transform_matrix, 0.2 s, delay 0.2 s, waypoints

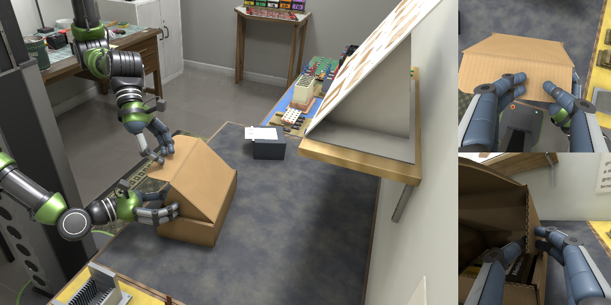R 496 -76 108, 95 32 4, 32 -95 0, 0, tips 0 -8 144, 12 6 145, -12 6 143. L 432 -9 207, 50 8 -86, 16 -99 0, 26, tips 0 22 145, 12 -21 147, -12 -21 146. Base. Camera 833 -593 691, -29 77 -57, 93 37 3
right matrix: -0.036 0.317 0.948 0.496 -0.014 -0.949 0.316 -0.076 0.999 -0.002 0.039 0.108; gripper: 0.000; thumb: 0.000 -0.008 0.144; index: 0.012 0.006 0.145; middle: -0.012 0.006 0.143
left matrix: 0.854 0.159 0.496 0.432 0.138 -0.987 0.078 -0.009 0.502 0.002 -0.865 0.207; gripper: 0.026; thumb: 0.000 0.022 0.145; index: 0.012 -0.021 0.147; middle: -0.012 -0.021 0.146
base: 0.000 0.000 0.000

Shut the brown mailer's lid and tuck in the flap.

right matrix: -0.034 0.322 0.946 0.498 -0.012 -0.947 0.322 -0.074 0.999 0.000 0.036 0.111; thumb: 0.000 0.010 0.134; index: 0.012 -0.008 0.141; middle: -0.012 -0.007 0.136
left matrix: 0.756 0.156 0.636 0.433 0.123 -0.988 0.096 -0.008 0.644 0.006 -0.765 0.163; gripper: 0.027; thumb: 0.000 0.021 0.146; middle: -0.012 -0.021 0.147
